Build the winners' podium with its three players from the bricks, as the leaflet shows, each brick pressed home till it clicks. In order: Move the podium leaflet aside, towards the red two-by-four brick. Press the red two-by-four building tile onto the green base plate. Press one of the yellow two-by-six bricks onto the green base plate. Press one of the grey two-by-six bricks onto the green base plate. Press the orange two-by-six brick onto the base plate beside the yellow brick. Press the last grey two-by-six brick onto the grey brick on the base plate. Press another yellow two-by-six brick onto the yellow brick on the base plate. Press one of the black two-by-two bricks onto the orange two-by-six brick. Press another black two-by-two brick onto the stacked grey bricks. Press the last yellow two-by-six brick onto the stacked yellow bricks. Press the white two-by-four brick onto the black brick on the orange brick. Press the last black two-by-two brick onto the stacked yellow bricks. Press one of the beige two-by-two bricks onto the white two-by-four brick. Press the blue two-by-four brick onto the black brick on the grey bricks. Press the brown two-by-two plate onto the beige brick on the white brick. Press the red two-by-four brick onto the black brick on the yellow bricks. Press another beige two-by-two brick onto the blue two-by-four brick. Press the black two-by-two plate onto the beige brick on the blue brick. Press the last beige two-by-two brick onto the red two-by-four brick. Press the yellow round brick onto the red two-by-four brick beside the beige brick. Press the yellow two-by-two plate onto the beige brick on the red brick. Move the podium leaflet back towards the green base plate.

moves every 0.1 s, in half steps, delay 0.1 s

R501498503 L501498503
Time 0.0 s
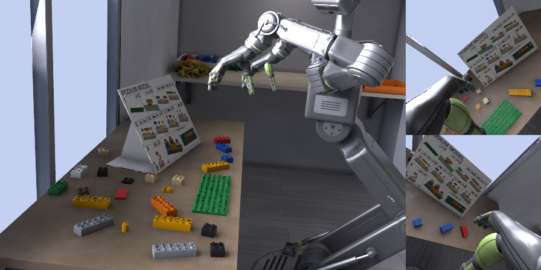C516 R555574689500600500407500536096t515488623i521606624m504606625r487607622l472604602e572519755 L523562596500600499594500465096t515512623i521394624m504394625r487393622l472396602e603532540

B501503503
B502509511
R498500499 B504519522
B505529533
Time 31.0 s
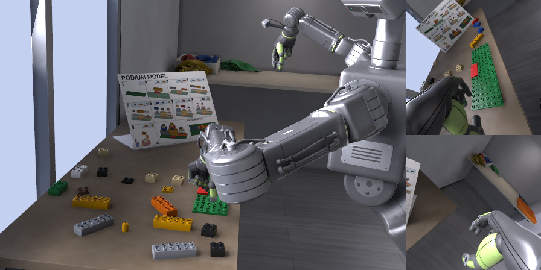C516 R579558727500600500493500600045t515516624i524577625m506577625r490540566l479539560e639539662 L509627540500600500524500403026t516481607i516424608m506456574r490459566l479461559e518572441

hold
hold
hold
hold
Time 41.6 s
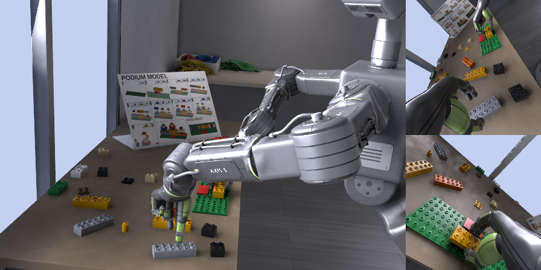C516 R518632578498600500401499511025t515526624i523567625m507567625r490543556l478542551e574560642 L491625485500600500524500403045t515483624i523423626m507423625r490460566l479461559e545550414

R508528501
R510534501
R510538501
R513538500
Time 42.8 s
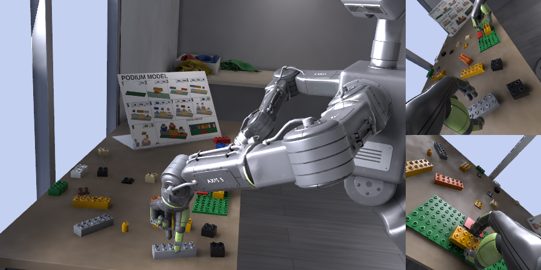C516 R517632578499600500401499511028t515525624i524568625m506568625r490543556l478542551e574561642 L490633485500600500524500403042t515482624i523424626m507424625r490460566l479461559e543553415

R502496501t500496500i500505500m500505500 L504512501t500495500i500506500m500505500
R497480503500496500500t500493500i500508500m500508500r500499502l501498502e497478501 L504504501500500500500
R487460508500492500500r500498506l500499503 L502502501t500495500i500507500m500505500
R465448516500484500500r500499505l501498506 Lt500496500i500507500m500505500
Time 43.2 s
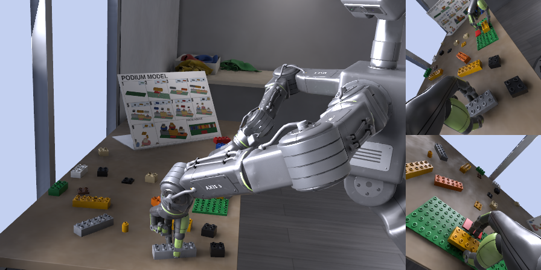C516 R516629579499600500400499508042t515518624i523575625m506575625r490542558l478540553e574557643 L490635485500600500523500403033t515477625i523430626m507429625r490460566l479461559e542554416

R442446525500474500500r500499503 Lt500496500i500507500m500505500
R427448531500468500500r500500502l500500503 Lt500500499i500502500m500506500
R425448533500466500500r500500502l500500502 Li500501499m500503500
R423450532500466500500r500500502l500500502e491454489 Lt501491498i500506498m500503498r500500499
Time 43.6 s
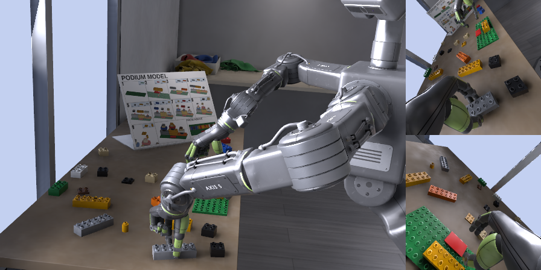C516 R502618585500600500401500487045t515517624i523577625m506577625r490541563l478540558e575548643 L490635485500600500523500403029t515478624i524434626m507434626r490460566l479461559e542554416

R423450532500464500500r500500502e485464482 L502494501t502483497i499509498m499504498r500500497l500500497
R423448532500464500500r500500502e479486479 L503474503t502478495i499511497m499507497
R425450531500466500500 L505450510500498500500m499508497r500500497l501500497
R435458526499470502500r500499501 L513440538500488500500i498512497r500500497l501499498
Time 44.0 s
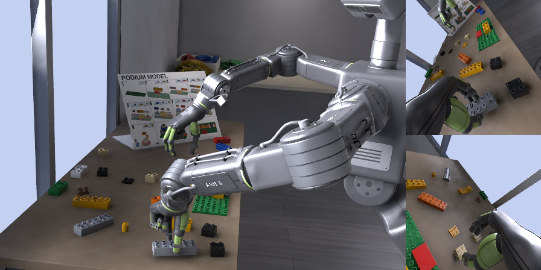C516 R484607591501600500407501462045t515517624i523577625m506577625r490541565l479540559e570544639 L490630486500600500524500403026t515475624i524434626m506433625r490460563l479461557e543552415

R447464523499474502500r500499501 L522444568500480500500l501499498
R463474518500482500500 L530464591498474499500r500500497l500500498
R477484512502488501500 L530484602499470497500m500508497l500500498
R490492505 L531494608501466498500r500499497l500500498e441538540
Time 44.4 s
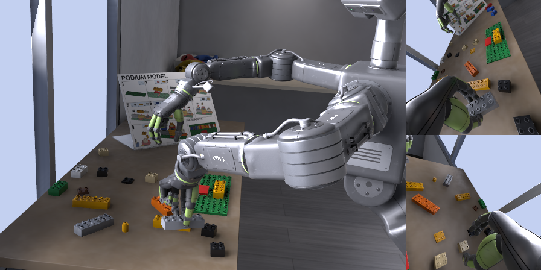C516 R475601595501600500414500449045t515517624i523577625m506577625r490540566l479540559e565548634 L495622504501600499541499409026t514475624i523434626m506434625r490460560l479460554e539555418

L532498609500466500500
L533496607499466502500r500499498l500499498
L533498607502466501500
L529496606502466501500r500499498
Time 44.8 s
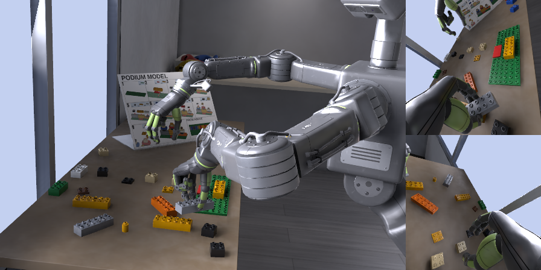C516 R475601595500600500414500449045t515517624i523577625m506577625r490540566l479540559e565548634 L501622527501600500562499421026t514475624i523434626m506434625r490459557l478459552e524567432

L531496608500466500500
L531496608500466500500e438558636
R504498501 L531498608499466502500r499499499l500499499e449550646
L531498606499468502500e467544651
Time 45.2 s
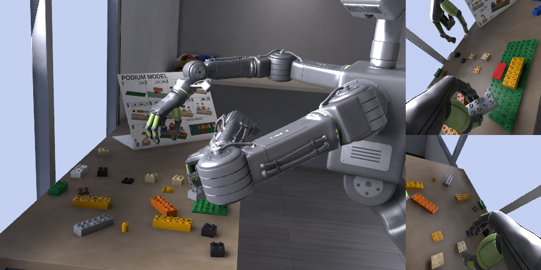C516 R475601595500600500414500449045t515517624i523577625m506577625r490540566l479540559e565548634 L507622550501600500580500439026t514475624i523434626m506434625r490458556l478459551e511579460

L533498607500468500500e482538654
L533498607500468500500e497528654
L533498607498468499500
L533498607500468500500
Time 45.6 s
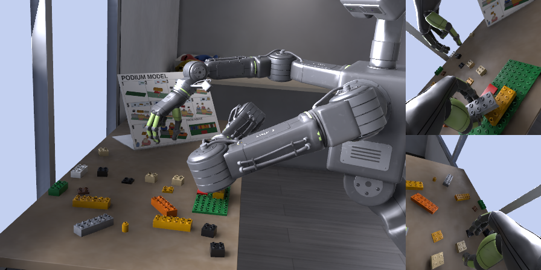C516 R475601595500600500414500449045t515517624i523577625m506577625r490540566l479540559e565547634 L513622573501600500592499460026t514475624i523434626m506434625r490457556l478458551e509586492

L531498606499468502500
L529500600499470502500
L528502591500472500500e543490608
L522508568502478501500e533482580
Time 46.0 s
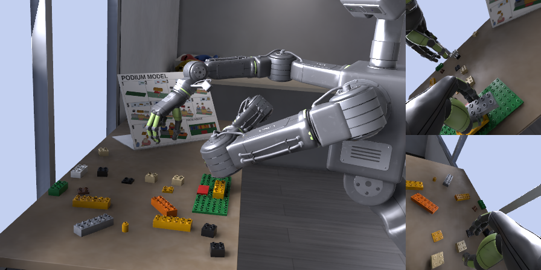C516 R475601596500600500414500449045t515517624i523577625m506577625r490540566l479540559e565547634 L519623595501600499598499482026t514475624i523434626m506434625r490457556l478458551e518587520

L515512547502486501500e521478553
L507514523502492501500e509484526
L504510508e501488511
Le495490503
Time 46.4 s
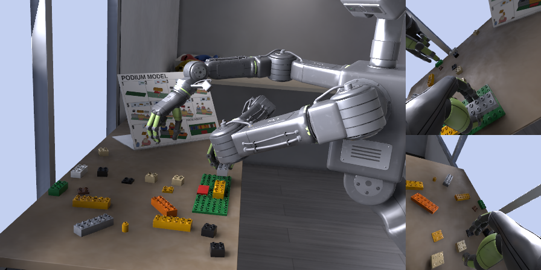C516 R475601596500600500414500449045t515517624i523577625m506577625r490540566l479540559e565547634 L521626602500600500599500490026t514475624i523434626m506434625r490457556l478458551e521583527

L501502498
hold
hold
hold
hold
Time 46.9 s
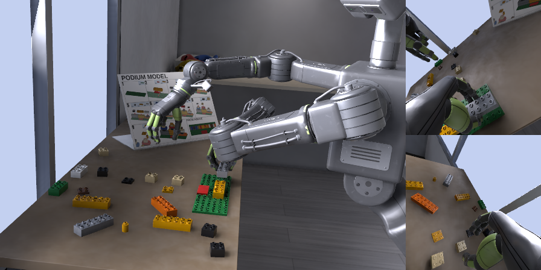C516 R475601596500600500414500449045t515517624i523577625m506577625r490540566l479540559e565547634 L521626602500600500599500489026t514475624i523434626m506434625r490457556l478458551e520582527

hold
R501498496
R500498494 L499498496
hold
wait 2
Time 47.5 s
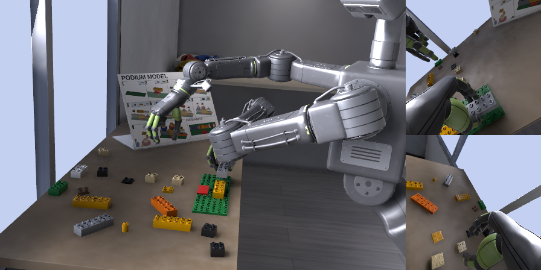C516 R475601595500600500414500449045t515517624i523577625m506577625r490540566l479540559e565547633 L521626602500600500599500489026t514475624i523434626m506434625r490457556l478458551e520582527

L499504496505496504500e495494496
L496512492508492507500
L496518492e494496494
L499520496502498501500e495494496
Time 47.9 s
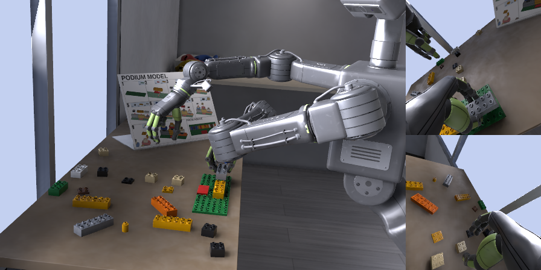C516 R475601595500600500414500449045t515517624i523577625m506577625r490540566l479540559e565548633 L520629601497600504600503493026t514475624i523434626m506434625r490457556l478458551e519582526

L499514497e497496497
L501510496
L503508497
L503506497
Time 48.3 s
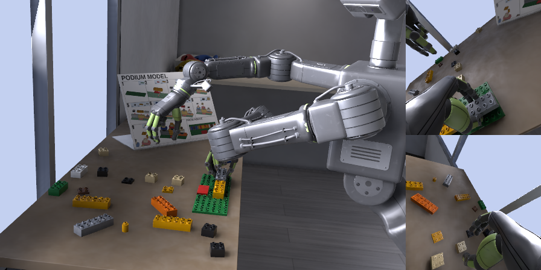C516 R475601595500600500414500449045t515517624i523577625m506577625r490540566l479540559e565547633 L520632601497600504600503493026t514475624i523434626m506434625r490457556l478458551e519582525

hold
L501500498
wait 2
L501502498t503472491i498517494m500512496r500500501l500500501
L501504498t504465487i498520493m499515494
L503512497t504464486i497521492r500499500
L505520497m499515494l501500500
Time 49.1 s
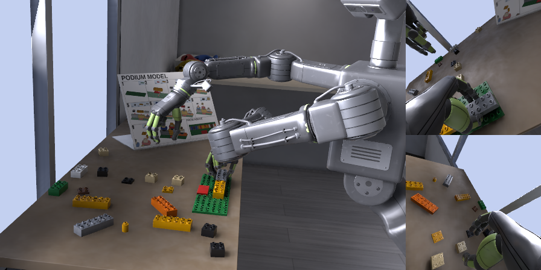C516 R475601595500600500414500449045t515517624i523577625m506577625r490540566l479540559e565547633 L520632601497600504600503493025t514475624i524435626m506434625r490458556l478458551e519583525

L507526498
L508532496
L508538496
L508538496
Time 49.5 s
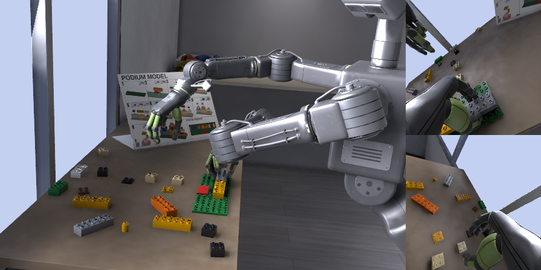C516 R475601595500600500414500449045t515517624i523577625m506577625r490540566l479540559e565548633 L520634601496600505600504493025t514474624i523434626m506434625r490457556l478458551e520583525

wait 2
L508538496
hold
L508534496
L503518497
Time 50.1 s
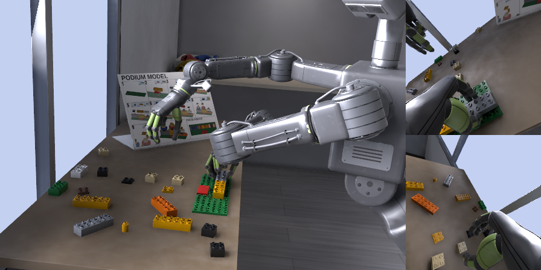C516 R475601594500600500414500449045t515517624i523577625m506577625r490540566l479540559e565548633 L520634601496600506600504493025t514474624i522434626m506433625r490457556l478458551e520584525

L499502496t504474491i499516495m500513495
L499498496t501491498i500505499m500505499
L499498497t500501500i500499500m500499500
L501496498t499502500i499496500m500496500
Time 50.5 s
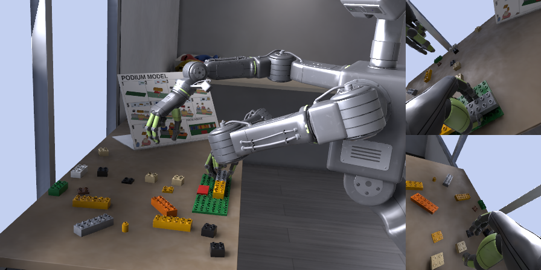C516 R475601595500600500414500449045t515517624i523577625m506577625r490540566l479540559e565548633 L520633601497600504600503493028t514476624i523434626m506433625r490457556l478458551e519583525

L501492496t499503500i499494500m500494500
L499472496t500506500i500490500m500491500r500502503l501502503e490482499
L491452489500502500500t501506500i501493499r500501503l500501503
L471446466500508500500i501495499r500502507l501502505
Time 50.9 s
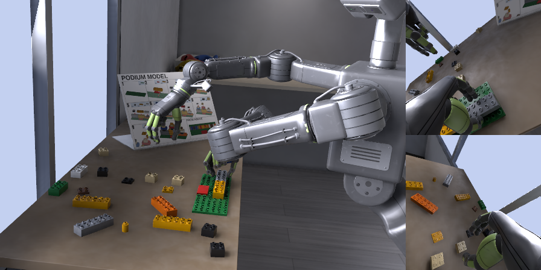C516 R475601595500600500414500449045t515517624i523577625m506577625r490540566l479540559e565548633 L519628600497600504600503492042t514481624i523424626m506424625r490458558l479459553e517580524

L446454439500512500500l500501503
L431472421500516500500r500500504l500500503e449476404
L426488416498518499500r500500502l500500502e455478391
L427498414498518499500r500500502e465484386
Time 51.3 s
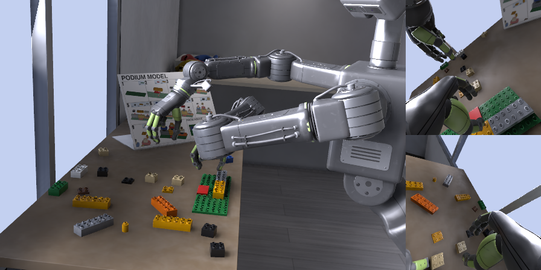C516 R475601595500600500414500449045t515517624i523577625m506577625r490540566l479540559e565547633 L506622585498600504598503481045t514483624i523423625m506423625r490459564l478460557e507575505

L426500416498518499500l500500501e474484383
L426500416498518499500l500500501e484482386
R504498495 L426498416500516500500r500501501e493480389
R505508477 L426498416500516500500
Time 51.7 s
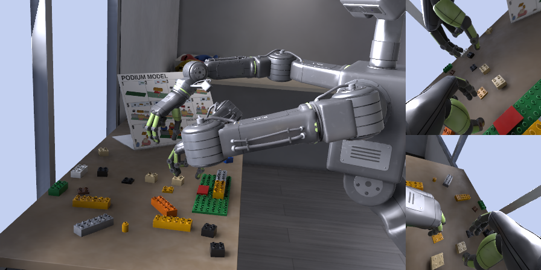C516 R475601595500600500414500449045t515517624i523577625m506577625r490540566l479540559e565547633 L490622567499600503595502469045t514483624i523423625m506423625r490459565l478460559e504572481

R507518452 L426498417498518499500
R509530425e483504476 L424498417498518499500l501501501
R511534407e476502465 L424498417500518500500
R512538397e470504455 L426496416500518500500
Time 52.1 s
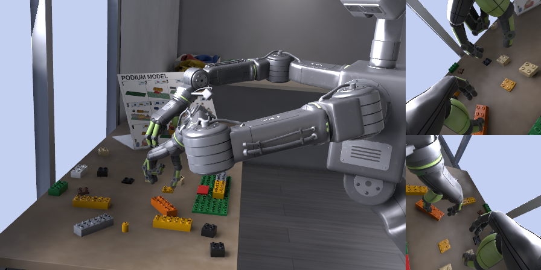C516 R476607580500600500414500449045t515517624i523577625m506577625r490540566l479540559e562548629 L473622548500600502590501456045t514483624i523423625m506423625r490460566l479461560e507567460

R512540397e466510447 L428498416500516500500
R512540397e470510444 L426496417499516502500
R511540399497500501500e471510440 L426498417497518501500
R511540407e473518441 L426500417498518499500
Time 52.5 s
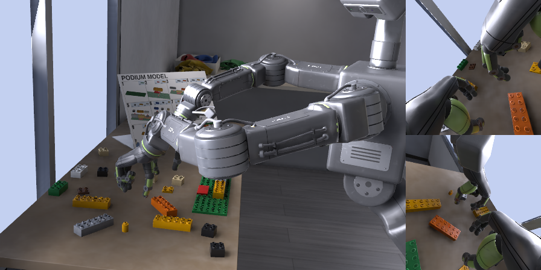C516 R478616557500600500414500449045t515517624i523577625m506577625r490540566l479540559e555549617 L457623530500600501583500445045t514483624i523423625m506423625r490460566l479461560e511564448

R510538423e482542452 L427498420499518502500
R508532448e489548467 L433500426499516502500
R507524473e494544479 L442502438499514502500
R502510492e499526491 L461508458499510502500
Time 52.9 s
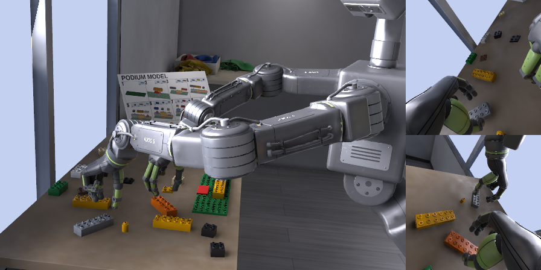C516 R479624545500600500414500449045t515517624i523577625m506577625r490540566l479540559e552557610 L442623514501600501576500435045t514483624i523423625m506423625r490460566l479461560e513562445

L481512475497506501500
R502496501 L493506489
hold
hold
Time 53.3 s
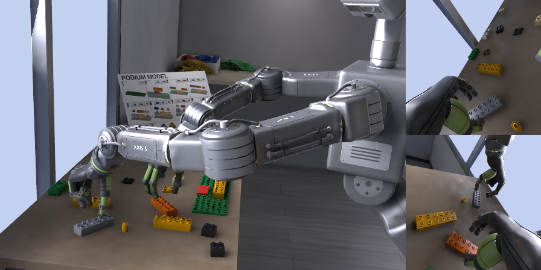C516 R479624545500600500414500449045t515517624i523577625m506577625r490540566l479540559e552559609 L439625510500600500575500433045t514483624i523423625m506423625r490460566l479461560e513563445

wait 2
R504498501
R505498504 L505496504
hold
L503496503
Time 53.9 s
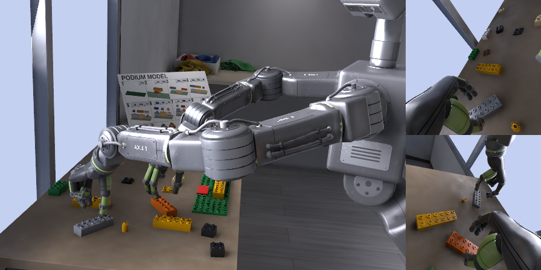C516 R479625545500600500414500449045t515517624i523577625m506577625r490540566l479540559e553559610 L439625511500600500575500433045t514483624i523423625m506423625r490460566l479461560e513563445

hold
hold
R501512504t501503500i500499500m500499500e503522499
R499528508t501508500i500497500m500497500r500501498l500500499e505542497
R500534506500502500500t500503500i500499500m500499500r499500500l500499500e508548496
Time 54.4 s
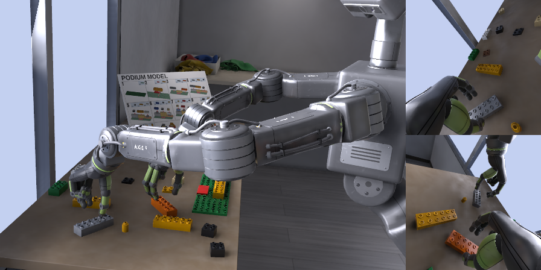C516 R479628546500600500414500449041t515519624i523576625m506576625r490540565l479540559e553563610 L439625511500600500575500433045t514483624i523423625m506423625r490460566l479461560e513563445

R501528504t500499500r500500501e506542494
R502520501e506534494
R502510501t500504500i500495500m500496500e506524495
R502504501t500504500i500495500e504518495
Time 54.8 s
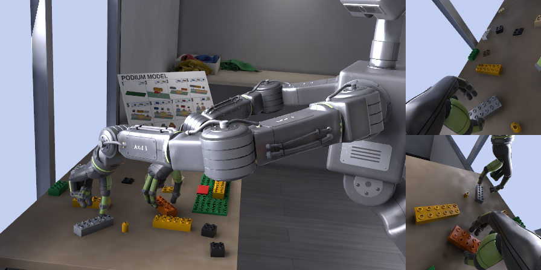C516 R478633546500600500414500449040t515520624i523574625m506575625r490540566l478539559e554570609 L439625511500600500575500433045t514483624i523423625m506423625r490460566l479461560e513563445

Rt500504500i500495500m500496500e503514497
Rt500504500i500495500m500496500
Ri500495500m500496500
Rt500504500i500495500m500496500
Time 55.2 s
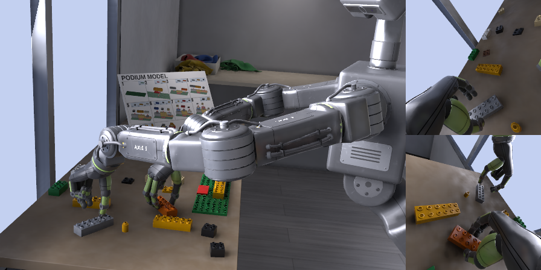C516 R478633546500600500414500449030t515524624i524568626m506569625r490540566l478539559e555572609 L439625511500600500575500433045t514483624i523423625m506423625r490460566l479461560e513563445

Rt500499500i500501500m500496500
Rt500505499i500498499m500499499r500500499
Rt501513497i499494498m500496498r500500497l501501498
Rt502520495i499491498m500494498
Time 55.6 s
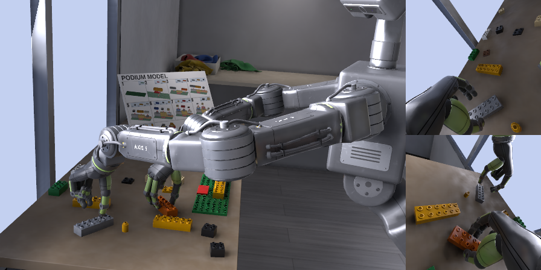C516 R478633546500600500414500449028t515525624i524567625m506568625r490540565l479539559e555572609 L439625511500600500575500433045t514483624i523423625m506423625r490460566l479461560e513563445

Rt502519495i499491498m500492498r500500497l501501497
Ri499490498r500500497
Ri499489497m500491497l500500498
Rr500500497l500500498
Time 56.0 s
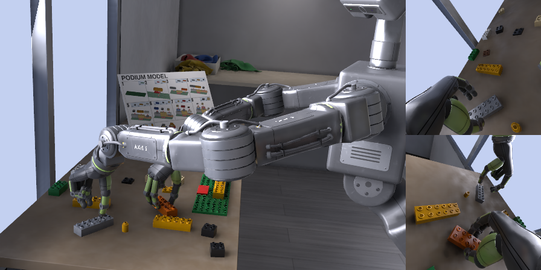C516 R478633546500600500414500449026t515526624i524567625m506568625r491540562l479540556e555572609 L439625511500600500575500433045t514483624i523423625m506423625r490460566l479461560e513563445

Rr500500497l500500498
hold
R504496501r500501497l500501498
R510480501500504500500e504498508
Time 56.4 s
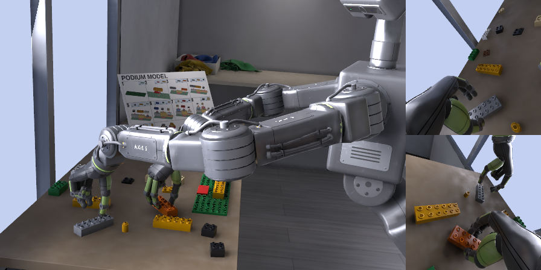C516 R479633546500600500414500449026t515526624i524567625m506568625r491540559l479540553e555572609 L439625511500600500575500433045t514483624i523423625m506423625r490460566l479461560e513563445

R522462505500510500500e508494521
R551458512500524500500t502518495r499501499l500501499
R581466517500538500500
R596476520500548500500
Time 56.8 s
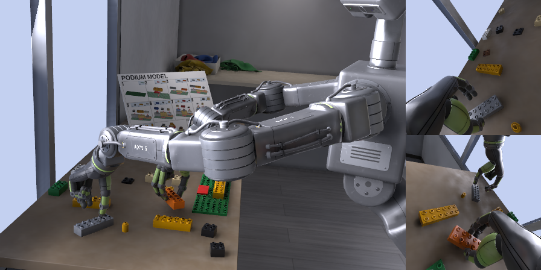C516 R488626548500600500407500464026t515526624i524567625m506568625r490541557l478541552e558570618 L439625511500600500575500433045t514483624i523423625m506423625r490460566l479461560e513563445

R601482520500550500500r500501499l500500499
R595488518500546500500
R585492517501542498500e510508514
R565498514501532498500 L502498501
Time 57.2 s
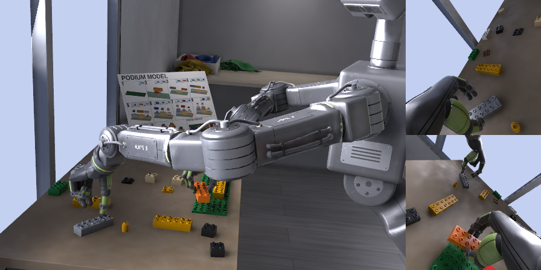C516 R508623552499600499400499498026t515526624i524567625m506568625r490542556l478541551e562572624 L439625511500600500575500433045t514483624i523423625m506423625r490460566l479461560e513563445

R547504511501524498500
R529508507501514496500
R516508503
R508504501503502499500
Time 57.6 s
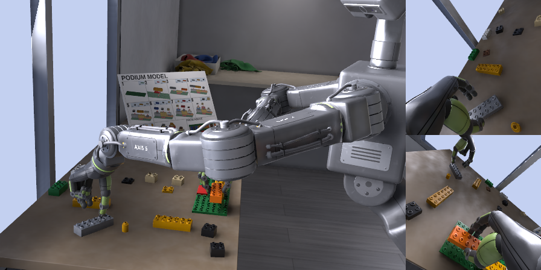C516 R514625554500600499400500510026t515526624i524567625m506568625r490542556l478541551e563574625 L439625511500600500575500433045t514483624i523423625m506423625r490460566l479461560e513563445

hold
hold
hold
R503506503499502502500
R503514505499504504500
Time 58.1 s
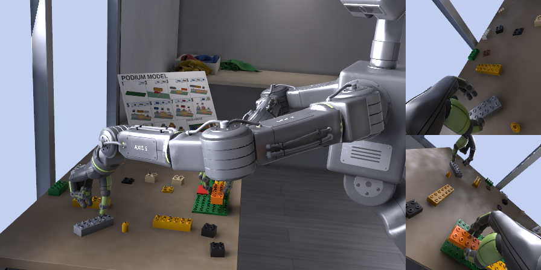C516 R515625554500600500401500511026t515526624i524567625m506568625r490542556l478541551e563575624 L439625511500600500575500433045t514483624i523423625m506423625r490460566l479461560e513563445

R503520505499504502500
R503518505
R503514503
R503510503
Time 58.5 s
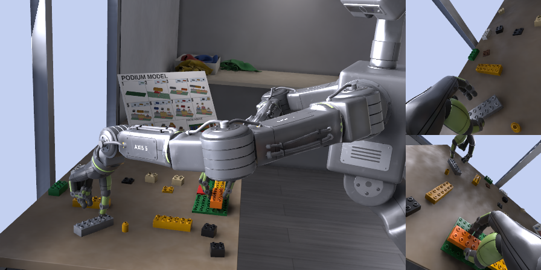C516 R515629555499600500401499513026t515526624i524567625m506568625r490542556l478541551e564578625 L439625511500600500575500433045t514483624i523423625m506423625r490460566l479461560e513563445

R502508501
R502508501
hold
hold
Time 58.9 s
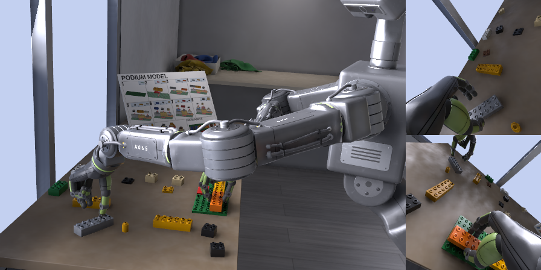C516 R515631555499600500401499513026t515526624i524567625m506567625r490542556l478541551e565579624 L439625511500600500575500433045t514483624i523423625m506423625r490460566l479461560e513563445

R504502501t503522493i498488497m499490496r500501500
R504506501t504533488i498483495m499485494
R506512502t504534486m499484493
R506520502t505534486i497482494
R508528501
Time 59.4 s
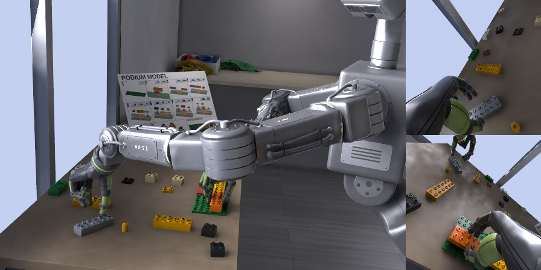C516 R515632555498600500401498513025t515527624i524567625m506567625r490543556l478541551e565579625 L440625511500600500575500433045t514483624i523423625m506423625r490460566l479461560e513563445

R510534501t504534486e503512497
R510538501
R510538501
R512538502
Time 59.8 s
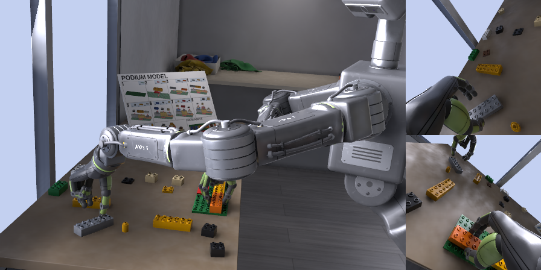C516 R515633554497600500401497513025t514527623i523567625m506567624r490543556l478541551e565580624 L440625511500600500575500433045t514483624i523423625m506423625r490460566l479461560e513563446

hold
hold
R508518502t504530489i499484495m500486496 L499516502t501498500m500501500
R503504503t502521494i500488497m500490498 L499534502t501492499i500503500m500503499r500499498l500500499
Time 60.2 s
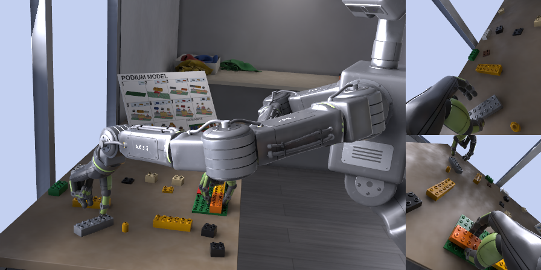C516 R515633554497600500401497513025t515527623i523567625m506567624r490543556l478541551e565580624 L440626511500600500575500433045t515483624i523423625m506423625r490460566l479461560e513564446

R501500503t501507498i500496499m500496499 L499540502t501497500i500501500m500501500r500499500l500499500
R503500503t500499500i499501500m500501500 L502532501t501491499i500504500m500504500r500500498l500500498
R504498501t499498500i499503500m500503500 L504520501t500503501i500500501m500500501r500500501l500500501
R503494503t499496500i499505500m500505500 L504510501t499498501i500504501m500504501
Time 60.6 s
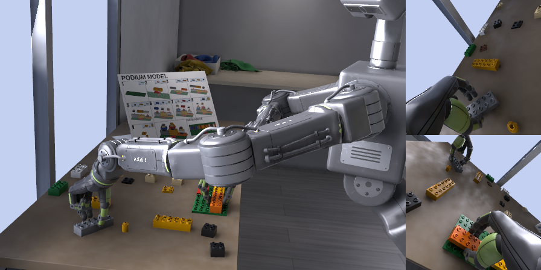C516 R515633555499600500401499513030t515524624i523569625m506569624r490543556l478541551e565579624 L439634511500600500575499433035t516476624i523426625m506426625r490460565l479461559e513567447

R500476506t500493500i500507500m500508501r500498503l500499504 L502504501t499499501i500504500m500504500l500500501
R494452513t500493500i501507500m500508501r500497504l500499503e494470511 L502502501t500496500i500506500m500505500
R482432530m500504501r500498506l501498506e497454522 Lt500495500i500506500m500505500
R470420547e503446530 Lt500495500i500505500m500505500
